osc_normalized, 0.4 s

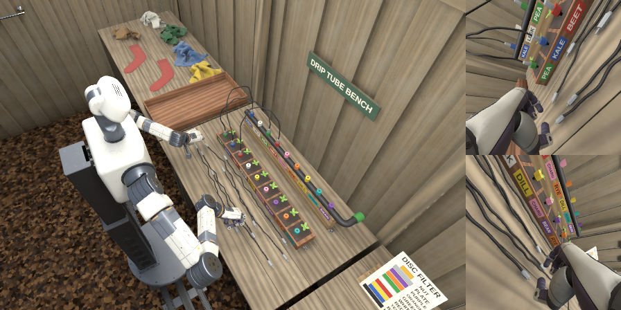R 379 -335 874, 2 -47 -88, 100 -5 5, 11, tips 18 28 107, 17 66 108, 6 43 74, -10 41 66, -21 39 60. L 417 230 875, 5 46 -88, -100 2 -5, 11, tips 17 -29 107, 17 -66 108, 7 -43 74, -10 -40 66, -21 -39 60. Base. Camera 92 -845 2204, 28 53 -80, 88 -48 -1

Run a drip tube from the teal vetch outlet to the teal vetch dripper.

[0.004, 0.007, -0.270, -0.014, 0.004, -0.035, 0.77, 0.000, 0.000, 0.000, 0.000, 0.000, 0.000, 0.000, 0.000, 0.000, 0.000, 0.000, 0.000, 0.000, 0.000, 0.000, 0.006, 0.010, -0.269, 0.001, -0.011, -0.063, 0.76, 0.000, 0.000, 0.000, 0.000, 0.000, 0.000, 0.000, 0.000, 0.000, 0.000, 0.000, 0.000, 0.000, 0.000, 0.000, 0.000, 0.000, 0.000]
